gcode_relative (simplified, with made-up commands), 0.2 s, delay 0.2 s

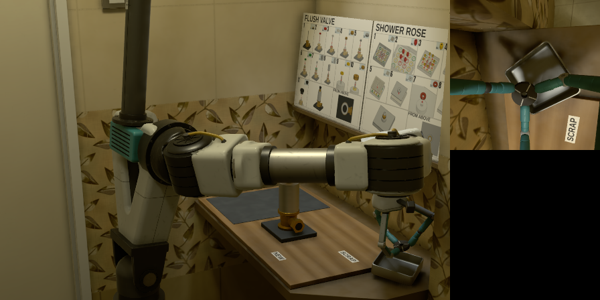R 590 -266 45, 30 -4 -95, -73 63 -26, 32, tips 0 -23 167, 19 11 167, -19 11 167. Camera -503 -1278 727, 49 83 -27, 86 -51 -2

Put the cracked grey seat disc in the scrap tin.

G91 G1 X-1.1 Y-0.6 Z-11.6 A0.0 B0.0 C0.0 S17.3
M100 (thumb) 0.0 -1.3 0.8
M100 (index) 2.0 0.0 1.4
